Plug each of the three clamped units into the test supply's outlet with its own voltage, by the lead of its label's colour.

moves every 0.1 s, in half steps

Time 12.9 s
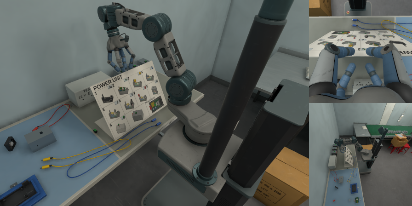C539 R466609465528592473404527493046t500467657i532500657m500532657r468500657e506549441

R509544483496500494500
R511536485496500494500
R511528489496500496500
R510522493498500496500
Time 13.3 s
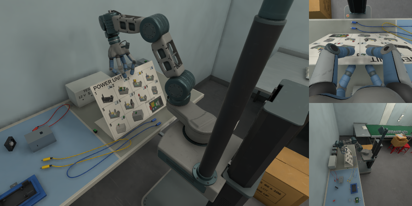C539 R468616462531590470405530493046t500467657i532500657m500532657r468500657e504549439

R506512496
hold
R500500498
Rt500504500i496500500m500495500r505500500
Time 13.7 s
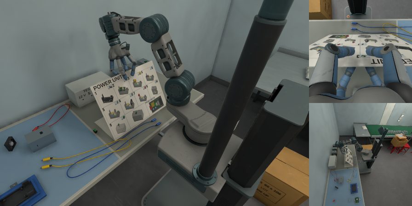C539 R468617461532590470405531492046t500467657i532500657m500532657r468500657e503549439

hold
Rt500504500i496500500
Rt500504500i495500500m500495500r505500500
Rt500504500
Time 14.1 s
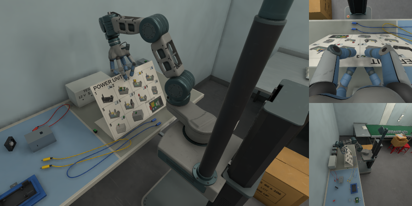C539 R468617461532590470405531492034t500473657i527500657m500526657r474500657e503549439

Rt500504500i495500500m500495500r505500500
Rt500504500i495500500m500495500r505500500
Rt500504500i495500500m500495500r505500500
Rt500504500i495500500m500495500r505500500
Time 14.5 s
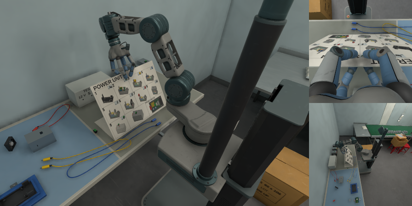C539 R468617461532590470405531492024t500478657i521500657m500520657r480500657e503549439

Rt500504500i495500500m500495500r505500500
Rt500504500i495500500m500495500r505500500
Rt500504500i495500500m500495500r505500500
Rt500504500i495500500m500495500r500500499
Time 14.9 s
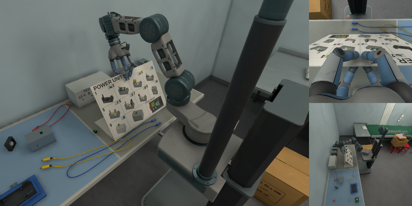C539 R468617461532590470405531492014t500483657i515500657m500515658r484500658e503549439

Rt500504500i495500500m500495500r499500500
Rt500504500i495500500m500499500
Rt500504500i501500500m500500499
Rt500505500i501500499
Rt500504497i490500495m500489495r508500496
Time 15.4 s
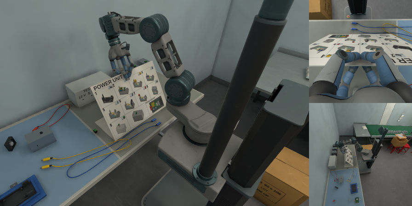C539 R468617461532590470405531492009t500488658i514500658m500515658r483500658e503549439

Rt500508494i481500490m500480490r516500491
Rt500510493i479500489m500477488r519500490
R500498500t500508496i484500492m500482491r512500494
R504490498
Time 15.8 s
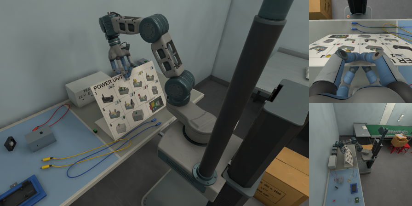C539 R468617461532590470405531492005t500489656i511500657m500512658r487500656e503549439

R508480493
R513468491500502500500i484500491m500483490
R521458492500504500500t500509495i483500490m500482489r513500493
R538450499500504500500t500510494i481500488m500480488r515500492
